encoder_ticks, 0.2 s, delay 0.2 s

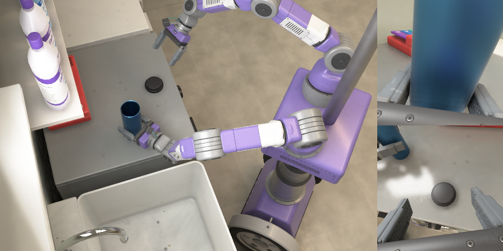R joints -17 61 -26 69 57 46 81, 644 -1 1017, 29 60 -75, 90 -43 0, 94. L joints 37 69 10 88 132 57 -9, 650 288 918, 98 -20 -10, -20 -98 0, 76. Torso joints 307. Camera 58 1038 2525, 21 -45 -87, -90 -44 2
1850,2744,1757,2836,2700,2568,2971,94,2470,2837,2162,3045,3549,2702,1941,76,307

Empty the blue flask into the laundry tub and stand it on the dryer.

1849,2744,1757,2836,2700,2568,2972,94,2471,2838,2161,3046,3549,2703,1941,94,307
